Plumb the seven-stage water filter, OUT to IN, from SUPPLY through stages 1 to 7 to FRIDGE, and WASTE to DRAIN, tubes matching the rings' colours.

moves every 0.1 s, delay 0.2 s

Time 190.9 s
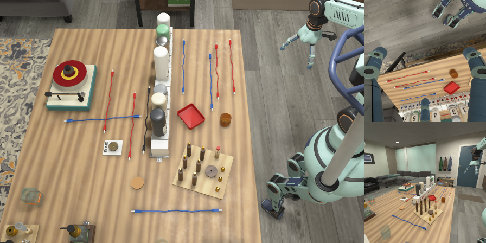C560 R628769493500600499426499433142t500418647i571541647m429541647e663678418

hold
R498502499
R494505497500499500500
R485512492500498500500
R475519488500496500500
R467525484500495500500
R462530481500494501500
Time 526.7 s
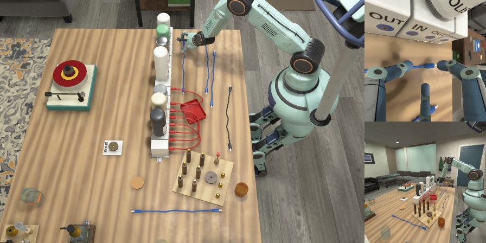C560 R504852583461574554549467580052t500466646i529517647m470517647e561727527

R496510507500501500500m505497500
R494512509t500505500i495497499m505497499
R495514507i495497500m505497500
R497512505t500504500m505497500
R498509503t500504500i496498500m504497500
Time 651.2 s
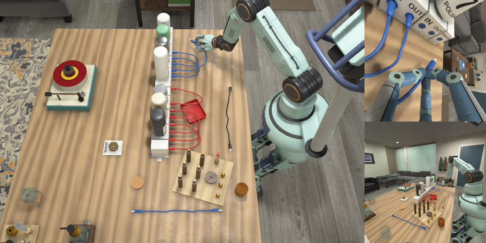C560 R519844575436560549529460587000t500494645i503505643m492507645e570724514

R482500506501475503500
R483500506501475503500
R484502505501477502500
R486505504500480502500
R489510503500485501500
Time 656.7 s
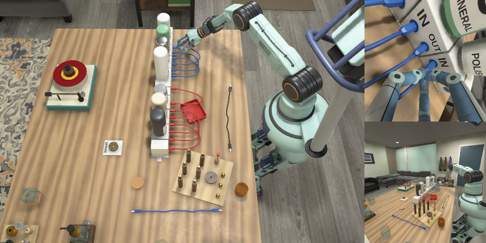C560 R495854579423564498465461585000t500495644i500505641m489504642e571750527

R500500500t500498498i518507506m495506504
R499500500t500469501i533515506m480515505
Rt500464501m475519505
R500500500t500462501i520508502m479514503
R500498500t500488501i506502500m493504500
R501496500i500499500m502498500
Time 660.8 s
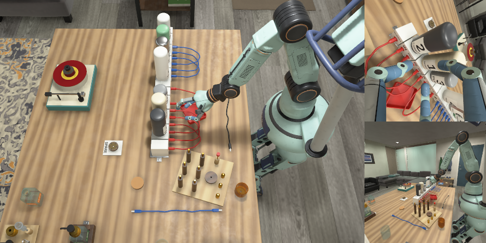C560 R502806439429570499463464586052t500466647i530517647m471517647e587684449

R492499446499500499500
R493500446
R493499446
R492499446
R492500446499500499500
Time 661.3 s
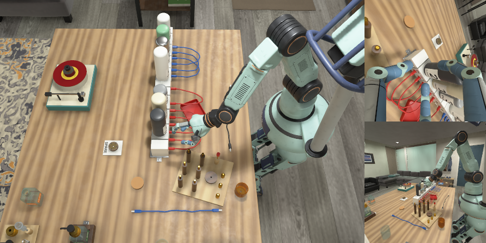C560 R498806409430571499463464586052t500466647i530517647m471517647e582688438

R493500447
R492499446
R492501447500500499500
R491503449
R487510454
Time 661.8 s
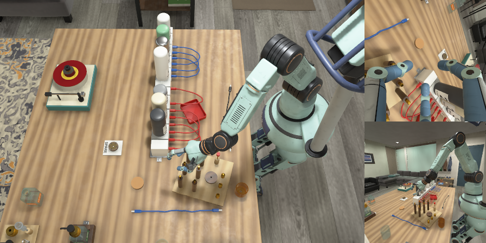C560 R494806380430572499463465586052t500466647i530517647m471517647e578694424

R483518460499499499500
R478527468
R474534475
R471539479500500500500
R470541480
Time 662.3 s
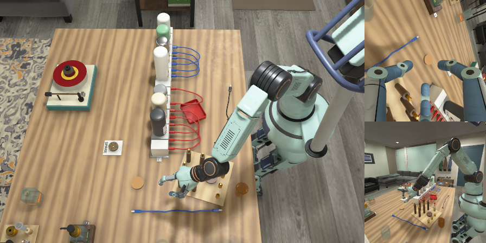C560 R485816358432573499462466586052t500466647i530517647m471517647e570707408

R471541480499500500500
R472541482
R475539485499499500500
R480536490
R485531495500500500500
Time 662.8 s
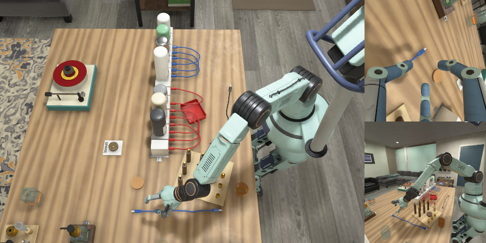C560 R470838347433574500462466586052t500466647i530517647m471517647e558732397

R490527498
R494518500
R497509500
R498504500
hold
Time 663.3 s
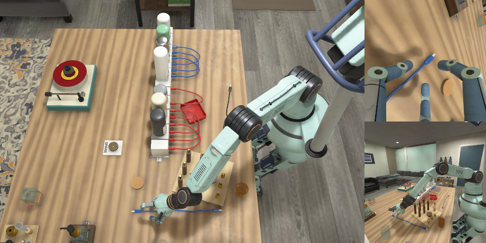C560 R464852344433574500462466586052t500466647i530517647m471517647e553749393

hold
hold
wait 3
R499500501500500499500
hold
hold
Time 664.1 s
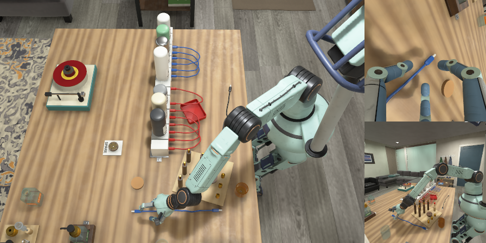C560 R464852344433574499462466586052t500466647i530517647m471517647e553750393

hold
R498502500t500505500i495497500m504497500
R494506501
R490510502499500501500t500505500m504497500
R489513502t500505500i495497500m504498500
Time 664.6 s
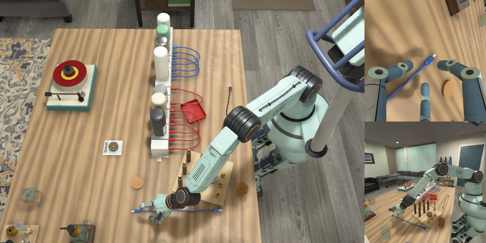C560 R463853345434575499461466586048t500468647i528516647m472516647e552750393

R490513501t500505500i495497500m504498500
R492513501t500505500m504498500
R495510501t500505500i495497500m504498500
R498506501t500505500i495497500m504498500
R499504501t500505500i495497500m504498500
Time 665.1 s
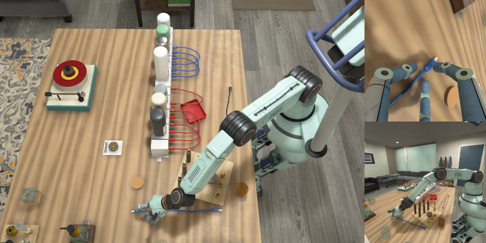C560 R458860345433574499462467586034t500476647i521512647m478512647e550758394

R500505501t500505500i495497500m504498500
R500505500t500504500i495497500m504497500
R500505500t500504500i495497499m504497500
Rt500503501i495497500
Rt500503501i495497500m503497500
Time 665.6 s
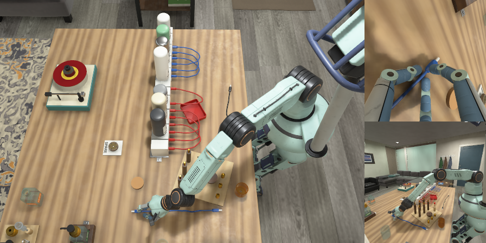C560 R458861345433574498462467586017t500485646i514508647m485510646e550761394

Rt500502501m503497500
Rt500504501i500500499
Rt500504500m504497500
R499502500t500505500m504497500
R499498500t500505500i499500500m504497500
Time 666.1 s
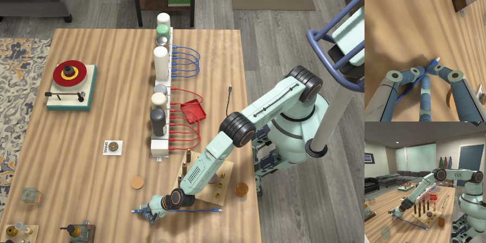C560 R458861345433574499462467586009t500490647i512506647m488507647e550761394

R499493501t500505500m500499500
R500485500t500507499
R501478500t500504498i499499499m504496498
R501473500t500518489i481489488m522485486
R500471500t500530477i466481471m536476467
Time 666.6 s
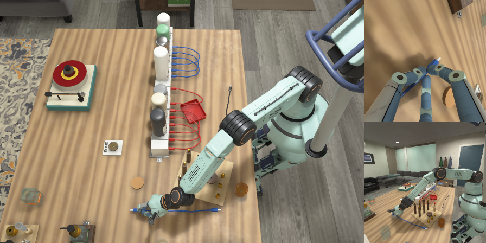C560 R458857345433574499462467586007t500494648i512507647m489509648e550758394

R500475500t500537467i461478457m542473451
R500482500t500536468i466479462
R500491500i467480463m540473452
hold
Rm540473453
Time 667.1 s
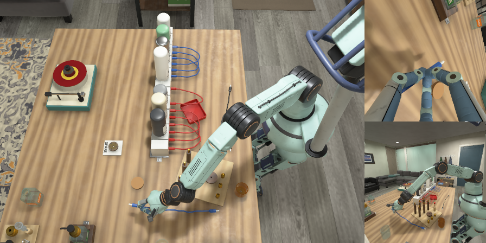C560 R458844345433574498462467586000t500495647i504503642m493508647e551748396

hold
hold
Rt500534472i469482468m538474458
Rt500510491i494496496m512489490
Rm513489489
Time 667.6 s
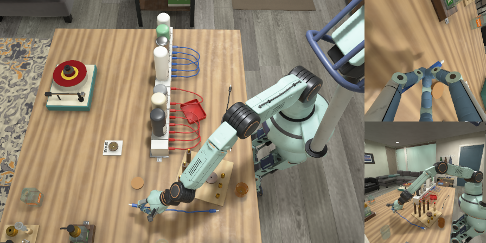C560 R458845345433574499462467586000t500495647i504503642m493508647e551747396

hold
Rm514490488
Rm515490488
hold
hold
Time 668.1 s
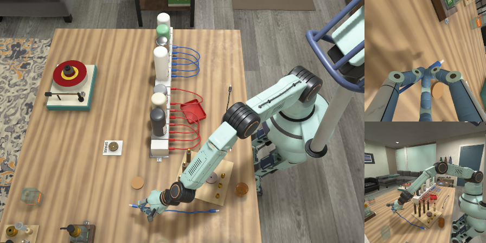C560 R458845345433574499462467586000t500493646i504501641m492506646e551747396

hold
hold
R499495503500501500500
R498489507500502500500
R496478514500503501500
R494468520500505501500
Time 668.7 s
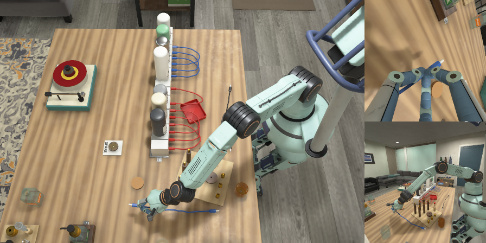C560 R458843346433574499462467587000t500493646i504502641m493506646e551747396

R492461525500507500500
R491457528501507500500
R490453530501507501500
R491454529500507501500
R491453529500508500500
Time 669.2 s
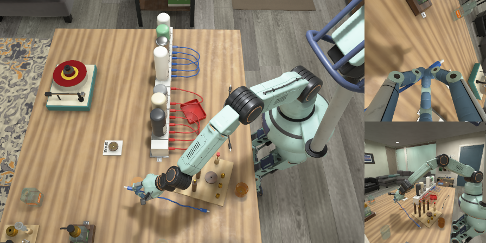C560 R454824359432573506472466590000t500493646i504502641m493506646e552733402

R491454529501508500500
R492454530501508500500
R493455531500508501500
R496458535500508501500
R500463538501509501500
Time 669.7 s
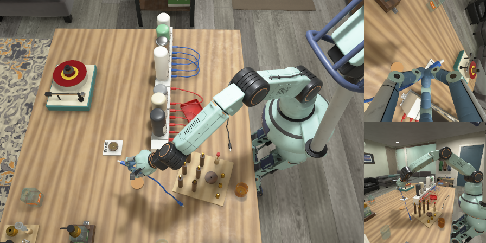C560 R449798375433573516485466593000t500493646i504502641m493506646e555720411

R504466542501510501500
R507469544501510500500
R508470546501510500500
R509470546500510501500
R510472546500511501500
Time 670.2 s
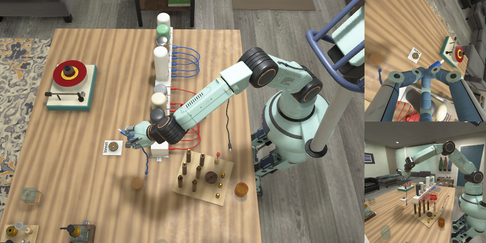C560 R450779398436571528502465594000t500493646i504502641m493506646e561707422

R512473546501511500500
R515475546501510500500
R518477547501510501500
R522480547501510501500
R525483546501509500500
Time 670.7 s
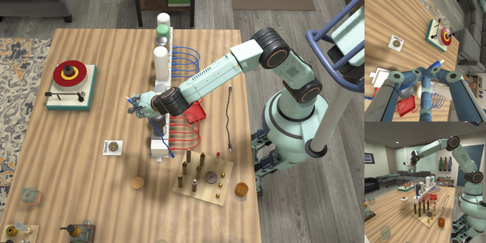C560 R457764424441570540520465591000t500493646i504502641m493506646e569697433

R527485545501509500500
R528486545501509500500
R529491543501509500500
R532497541501510500500
R536505536501510500500
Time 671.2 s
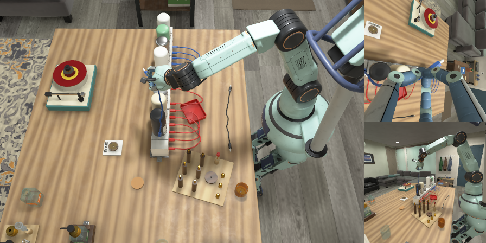C560 R471755449448569550535464586000t500493646i504502641m493506646e582687443

R539512533501509500500
R541516532501509500500
R541517530501509500500
R542518531501510500500
R542518531500510500500
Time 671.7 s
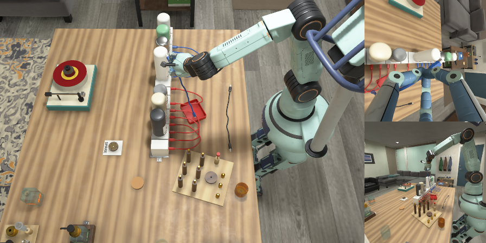C560 R492760469456568559550463579000t500493646i504502641m493506646e596681449

R538517528500508500500
R532514523501507499500
R522509516501505499500
R513506510500503500500
R505502504500502500500
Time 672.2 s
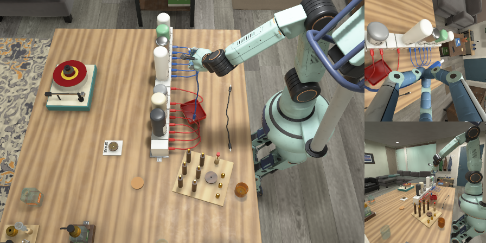C560 R512769484465567566561462570000t500493646i504502641m493506646e606679452

R501500501
hold
R500500500
hold
hold
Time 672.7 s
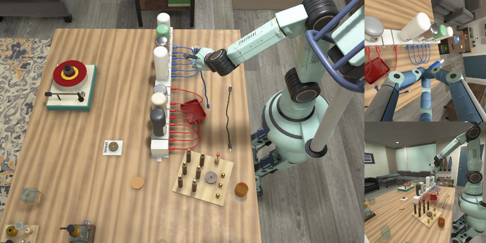C560 R514770485467567567562462569000t500493646i504502641m493506646e607679452

hold
B500499500
B499498500
B498497500
B498496500
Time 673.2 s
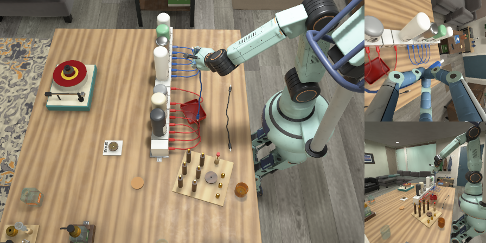C560 R515770486467567567562462569000t500493646i504502641m493506646e607679452

B498495500
B497494500
B496493500
B496492500
B496491500
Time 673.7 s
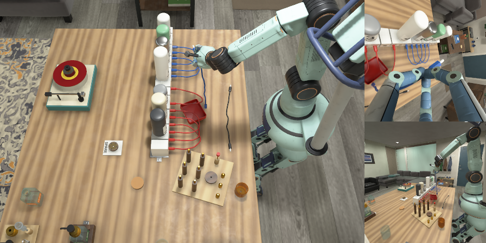C560 R516770488467567567562462569000t500493646i504502641m493506646e609679454

B496491500
B496490500
B496490500
B496491500
B496491500
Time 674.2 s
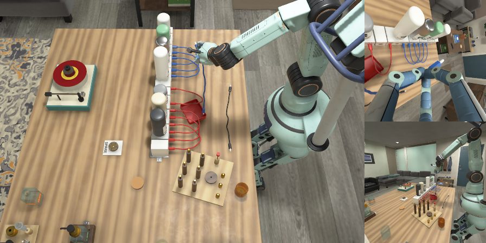C560 R518770493467567567562462569000t500493646i504502641m493506646e611679459

B496491500
B496491500
B496492500
B496493500
B497494500
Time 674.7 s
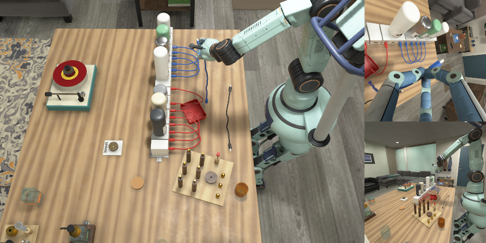C560 R520770498467567567562462569000t500493646i504502641m493506646e613679464

B497494501
B498495501
B499497500
B499498500
hold
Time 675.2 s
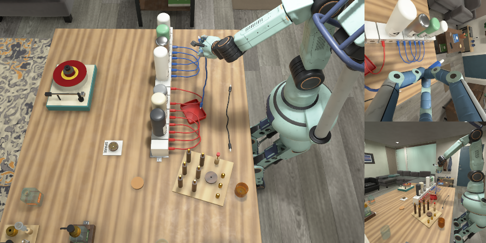C560 R522770501466567567562463569000t500493646i504502641m493506646e615679468

hold
B499499500
B499497500
B498496500
B498495500
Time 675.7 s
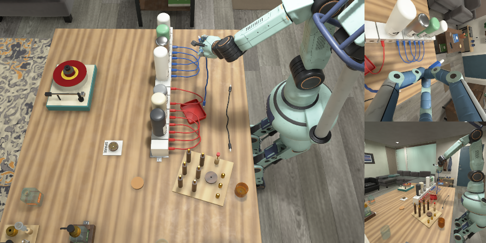C560 R522770502467567567562462569000t500493646i504502641m493506646e615679468

B497494500
B497493500
B497493500
B496492500
B496491500
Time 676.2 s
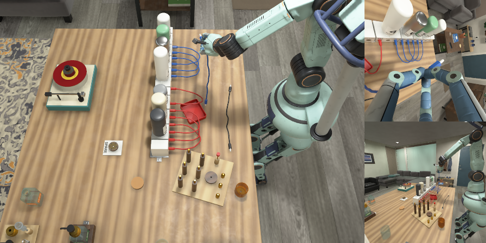C560 R524770505466567567562462569000t500493646i504502641m493506646e616679471

B496491500
B496491500
B496491500
B496491500
B495491500
